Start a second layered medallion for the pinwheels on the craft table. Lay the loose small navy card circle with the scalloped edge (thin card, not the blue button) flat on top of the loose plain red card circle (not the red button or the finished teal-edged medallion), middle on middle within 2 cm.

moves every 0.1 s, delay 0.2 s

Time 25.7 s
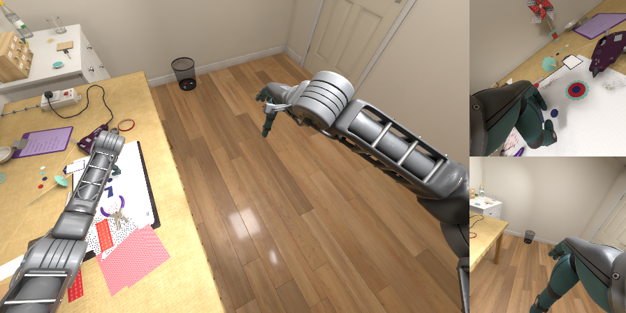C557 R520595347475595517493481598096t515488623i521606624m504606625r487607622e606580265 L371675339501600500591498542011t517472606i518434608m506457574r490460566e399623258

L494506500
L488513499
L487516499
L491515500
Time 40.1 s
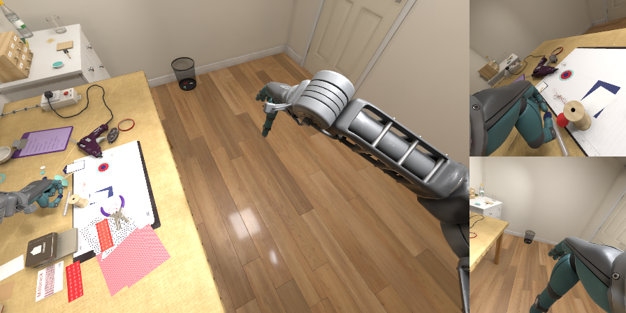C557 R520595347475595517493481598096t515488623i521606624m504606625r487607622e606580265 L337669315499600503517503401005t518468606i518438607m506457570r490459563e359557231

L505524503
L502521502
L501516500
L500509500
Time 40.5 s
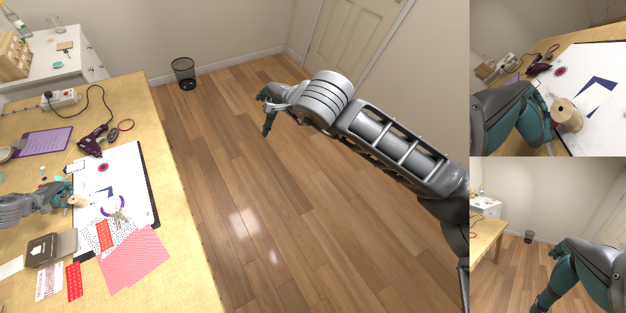C557 R520595347476596517493481598096t515488623i521606624m504606625r487607622e606580265 L340679317500600503517503401005t518468606i518438607m506457570r490459563e359564234

L499505500
L499502500
hold
hold
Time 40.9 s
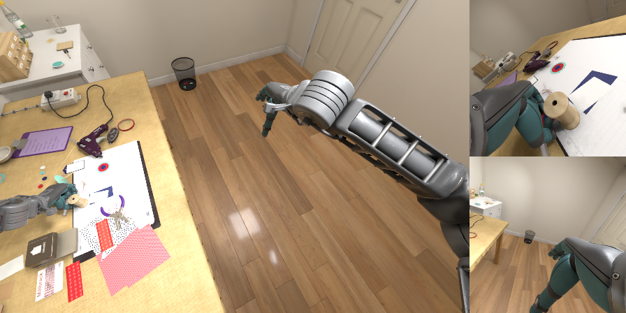C557 R520595347475595517493481598096t515488623i521606624m504606625r487607622e606580265 L340682318499600503517503401005t518468606i518438607m506457570r490459563e359568234

L500501500
Li500501500
L500501500t500501500i500499500
L501501500t500504501i500497500
Lt499506502i499494500
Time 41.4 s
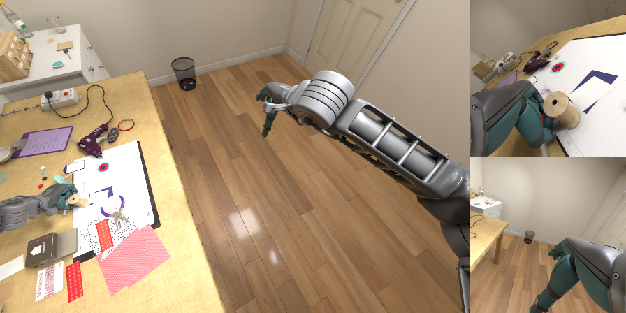C557 R520595347475595517493481598096t515488623i521606624m504606625r487607622e606580265 L340682318499600503517503401005t518468606i518438608m506457570r490459563e359569234

Lt499508501i499492500m500500502r500500501
Lt499508501i499495500m500500503r500501502
Lt500507500r500501502
hold
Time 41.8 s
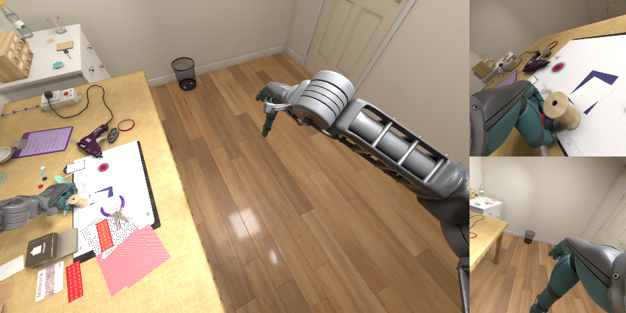C557 R520595347475595517493481598096t515488623i521606624m504606625r487607622e606580265 L340682318499600503517503401013t517473607i517432607m506457571r490459563e359569234

Lr500500501
Li500501500
L500498499t500499500r500500499
L500495499m500500499
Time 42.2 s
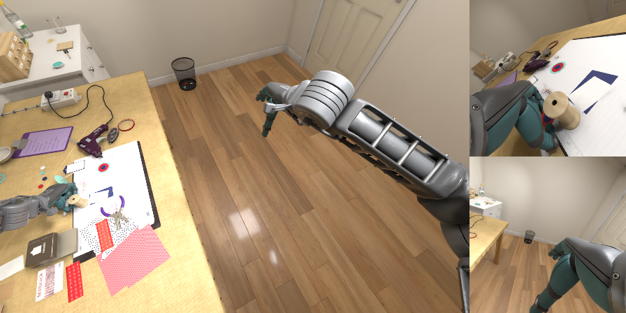C557 R520595347475595517493481598096t515488623i521606624m504606625r487607622e606580265 L340683318499600503517503401020t517479606i517430607m506457573r490460565e359569234

L501487501m500500498r500500498
L501479501t500498500m500500501r500500501
L502473500t500499500i500501500m500500501r500500501
L502470498t500499500i500499500m500500502r500500502
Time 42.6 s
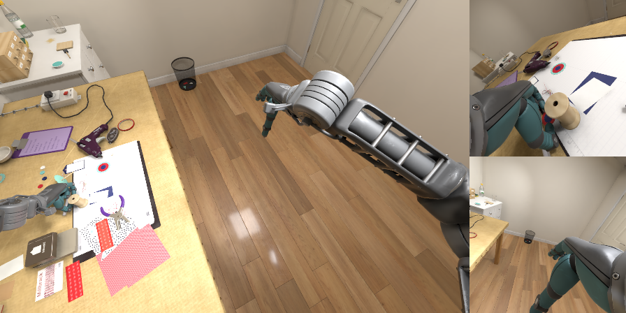C557 R520595347475595517493481598096t515488623i521606624m504606625r487607622e606580265 L340680317499600503517503401019t517478606i517431607m506457572r490460564e359566234

L503468496500500500500t499505500i499493500
L506466493501500501500t499506500
L509466490503500502500
L511469487504500504500i500498500
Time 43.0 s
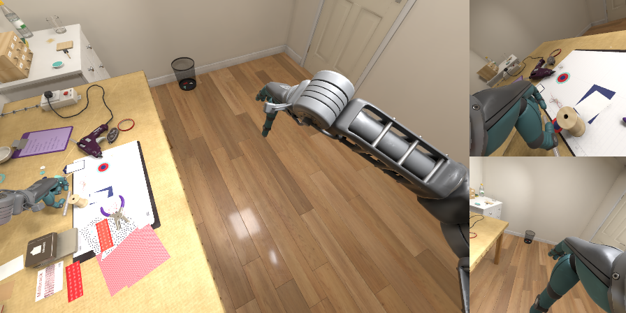C557 R520595347475595517493481598096t515488623i521606624m504606625r487607622e606580265 L341668317499600504517504401019t517477606i517429607m506457574r490460566e360554232

L514475484506500506500e500482471
L516480483508500507500e500486470
L518484481509501508500
L520487478510501510500
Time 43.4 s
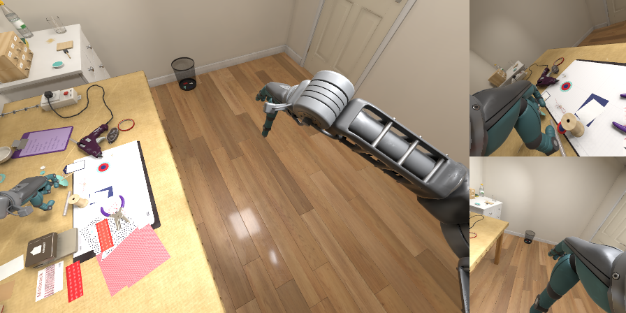C557 R520595347475595517493481598096t515488623i521606624m504606625r487607622e606580265 L345654311493599510517511402027t516482606i516424607m506457574r490460566e360544222

L520491479511500510500
L516495483511500509500
L510498490508500506500
hold
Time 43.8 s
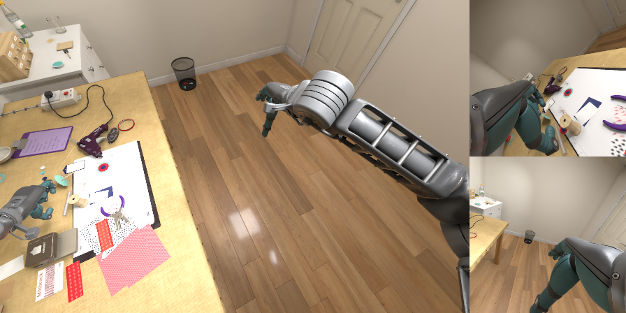C557 R520595347475595517493481598096t515488623i521606624m504606625r487607622e606580265 L353648303480595525514528405027t516482606i516424607m506457574r490460566e360542209

hold
hold
L500500500
hold
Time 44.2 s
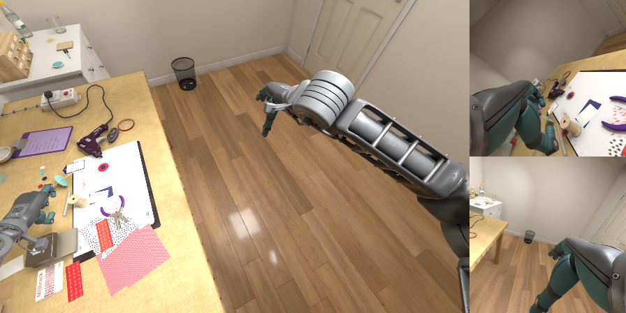C557 R520595347475595517493481598096t515488623i521606624m504606625r487607622e606580265 L355648301475591531512535407027t516482606i516424607m506457574r490460566e360543206

hold
hold
hold
hold
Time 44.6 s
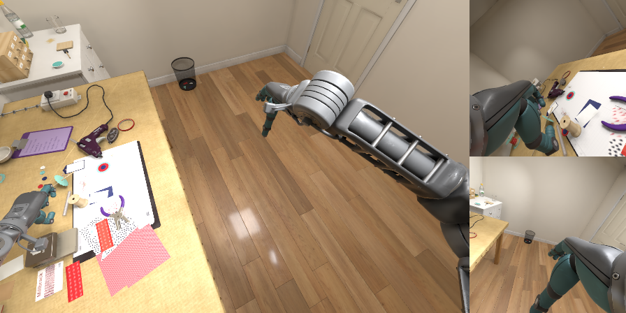C557 R520595347475595517493481598096t515488623i521606624m504606625r487607622e606580265 L355648301475592531512535407027t516482606i516424607m506457574r490460566e360543206

hold
hold
hold
hold
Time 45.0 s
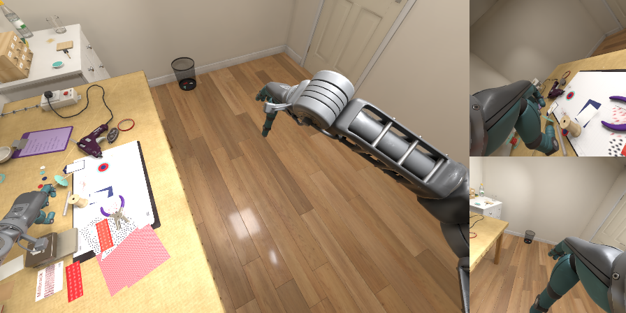C557 R520595347475595517493481598096t515488623i521606624m504606625r487607622e606580265 L355648301475592531512535407027t516482606i516424607m506457574r490460566e360543207

done
